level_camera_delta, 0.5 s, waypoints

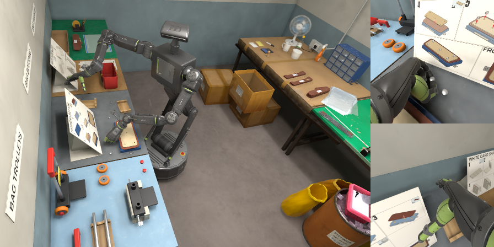R -608 1090 1343, -22 82 -53, -92 1 39, 96, tips 15 -31 112, 21 125 112, 4 125 113, -12 125 109, -29 121 88. L -357 1323 1110, -45 88 18, 34 -1 94, 3, tips 18 -33 106, 19 -59 108, 6 -44 66, -9 -40 59, -21 -40 53. Base. Camera 1332, 10 70 71, 99 -15 0

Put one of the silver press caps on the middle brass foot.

R501500500500500500500t499499500i500500500m500501499r500500500l500500500 L570445527499477500497t500496498i501506497m500499499r499497498l500499498 B500500500
